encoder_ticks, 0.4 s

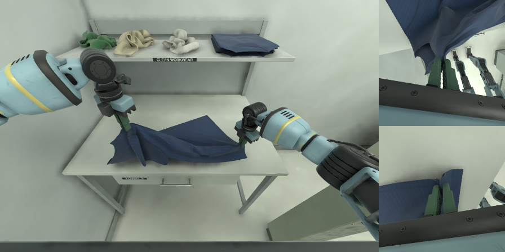R joints 80 30 -70 63 -113 86 -87, 588 -271 865, 0 -1 -100, -89 -45 0, 6. L joints 108 43 -83 98 93 -98 29, 492 226 1084, 0 -1 -100, -43 -90 1, 6. Torso joints 486. Base. Head 0 43. Camera 137 0 1414, 73 0 -68, 0 -100 0
2953,2390,1255,2760,761,3025,1053,6,3272,2541,1108,3161,3110,930,2382,6,486,0,0,2048,2047,2537

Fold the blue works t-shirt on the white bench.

2956,2416,1265,2805,759,3025,1085,6,3275,2543,1107,3158,3090,933,2341,5,486,0,0,2048,2047,2537
